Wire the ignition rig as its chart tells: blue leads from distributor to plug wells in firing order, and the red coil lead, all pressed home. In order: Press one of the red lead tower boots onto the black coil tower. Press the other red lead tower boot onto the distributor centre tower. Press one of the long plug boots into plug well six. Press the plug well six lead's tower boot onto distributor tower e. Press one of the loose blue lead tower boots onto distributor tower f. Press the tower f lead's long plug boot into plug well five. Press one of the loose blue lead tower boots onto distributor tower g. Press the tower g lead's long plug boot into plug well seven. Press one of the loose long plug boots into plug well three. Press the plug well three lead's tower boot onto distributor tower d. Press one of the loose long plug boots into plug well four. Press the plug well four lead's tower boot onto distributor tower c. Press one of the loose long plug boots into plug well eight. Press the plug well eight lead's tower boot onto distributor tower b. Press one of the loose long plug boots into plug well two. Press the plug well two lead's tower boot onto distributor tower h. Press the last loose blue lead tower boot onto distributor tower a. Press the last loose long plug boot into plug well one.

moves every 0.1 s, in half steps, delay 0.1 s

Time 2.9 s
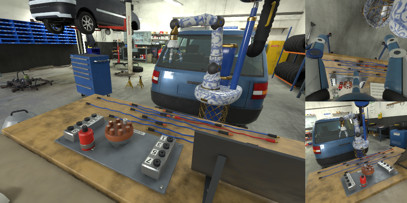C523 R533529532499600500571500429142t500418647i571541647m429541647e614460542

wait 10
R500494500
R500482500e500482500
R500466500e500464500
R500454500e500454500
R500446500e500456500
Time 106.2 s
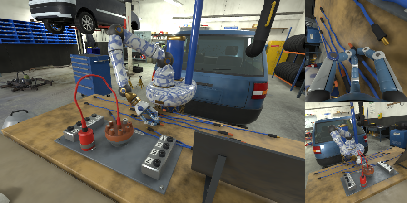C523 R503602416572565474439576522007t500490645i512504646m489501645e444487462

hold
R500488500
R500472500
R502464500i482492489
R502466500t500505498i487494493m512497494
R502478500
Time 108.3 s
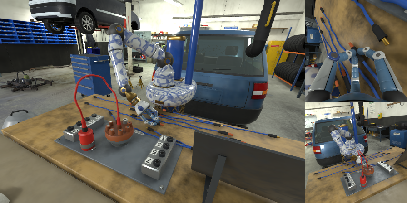C523 R503602416571565474439576522006t500491645i512505646m489502645e445486462

Rt500504498i489495494m510498495
Rt500501499i496498498m504500498
Rt500499500i501500500m499500500
R500498500t500499500i501501500m499501500
Rt500498500i501501500m499501500
Rt500498500i501501500m498502500
Rt500494500i504503499m496504500
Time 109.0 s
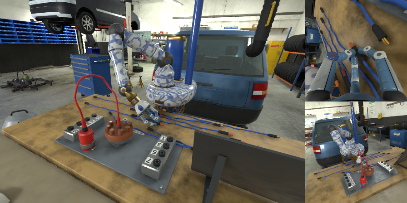C523 R503602416571565474439576522012t500488645i515506647m487502645e445486462

Rt500491501i506505500m493508501
Ri504505500m495507501
Rt500495501i501503500m496507501
Rm496507502
R498498500i500502501m496508502
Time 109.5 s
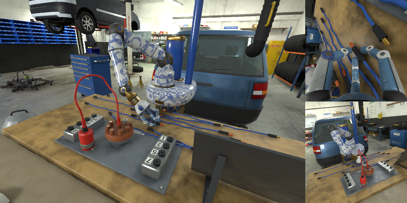C523 R503602416571565474439576522025t500479646i519509646m482507645e445486462

R496494501i500503501m496508502
R490486500i500501501m497508502
R486480499
R486478498m500501500
R486480498500498500500m502496499
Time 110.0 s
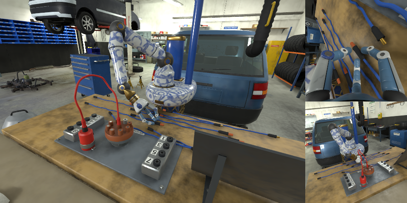C523 R500598416571565474439576522031t500479646i519512647m479516648e447482463

R490486498
R494490499
hold
R498498500
hold
Rm500499500
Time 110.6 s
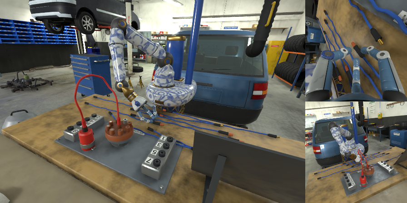C523 R499595415571565475439576522028t500479646i519511647m481512647e448480463

R502500500
R504502501
R506504501500502500500
R506504501500504500500
R508506503
R508506503500504500500
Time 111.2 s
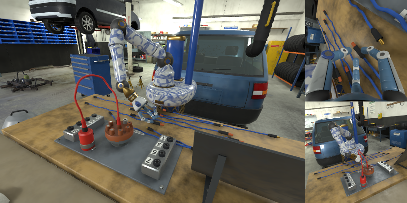C523 R500596416571565474439576523028t500479646i519511647m481511647e447481464

R508506501
R510506502498502498500
R508508501498502498500
R504508501
R502510500500502500500
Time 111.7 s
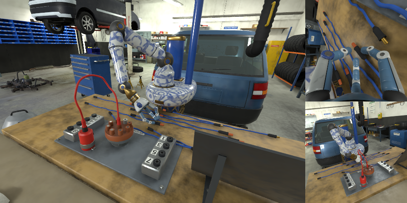C523 R502598416571564472440577524028t500479646i519511647m481511647e445484465

R502510500
R502510500
R500512498
R500512498
R500512500
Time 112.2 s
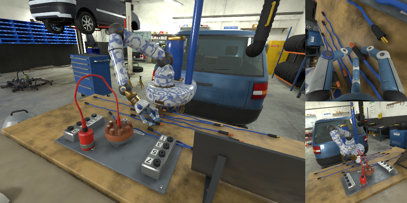C523 R502601416571564471441577524027t500479646i519511647m480510647e444486464

R502498500i500501500m501502500
Ri500503500m501504500
hold
Rm500503501
hold
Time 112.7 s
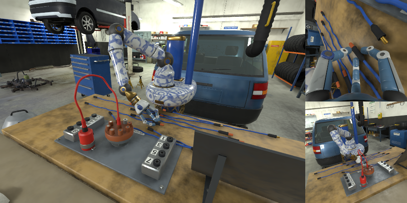C523 R502601416571564471440576524027t500479646i519511647m481510646e444486464

hold
R500508500t500504500i496497500m504498500
R500514498t500510500i491494500m509495500
R500512498t500501499i497499499m504499498
Rt500506497i491497496m511497495
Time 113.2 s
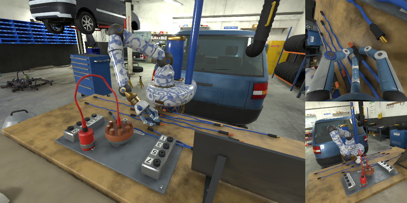C523 R502602416571564471440576524015t500485646i514505646m485505647e443487464

Rt500511495i485495493m517494492
Rt500514495i482493491m519493491
Rt500511495
hold
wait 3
R500488500
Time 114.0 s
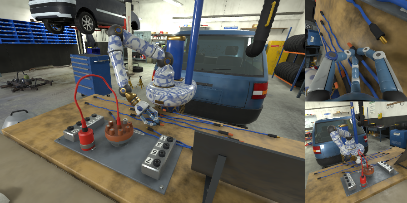C523 R502603416571564471441577524009t500488645i512504645m488504645e443488464

R500472500
R500464500
R500464500
R500478500
hold
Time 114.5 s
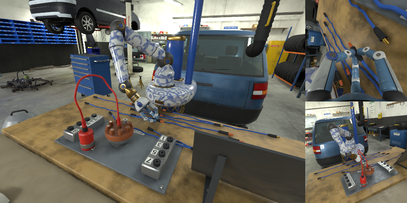C523 R502595416571565471440576524008t500489644i512504645m488504645e447480465

hold
hold
hold
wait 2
R496494499499500504500
R490488498499498506500
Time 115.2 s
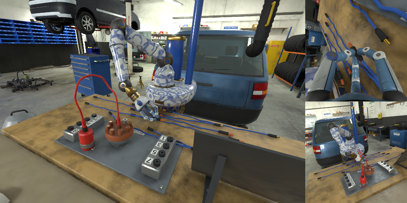C523 R502595416571564471440576524008t500489644i512504645m488504645e447480466

R479482494496496513500
R461478489492494523500
R444472486488490534500
R430466481486488542500
R420466480485484548500
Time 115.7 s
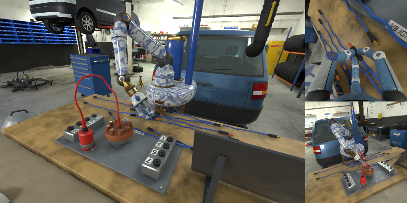C523 R492590413558576470424563515008t500489644i512504645m488504645e458466467

R415468477486482552500
R411468476488482555500
R411468476490480557500
R411468476492480557500t500509496m517492490
R409470475496480556500
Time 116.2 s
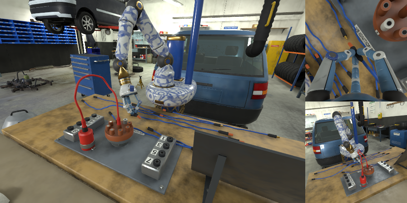C523 R467581408521592468402520495008t500489644i512504645m488504645e474454467

R409470475498478557500
R411470476500478557500
R411470478502480557500
R411472478504480558500
R411474476506482556500
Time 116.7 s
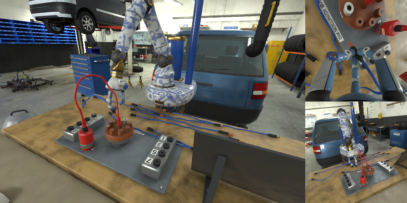C523 R442573402480593468407471475008t500489645i511505645m488504645e486450459

R413478474509484552500
R419486473508486544500
R427496475506490536500
R437508476504494523500
R447516476503498515500i486492491m518494489
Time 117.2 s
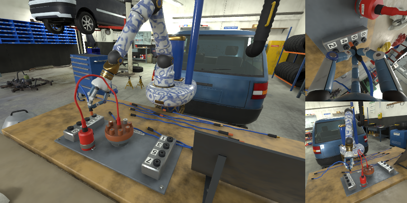C523 R420569395451581468429442461008t500489645i511505645m488504645e493455443

R459522480
R468520484
R479514490
R487508494
hold
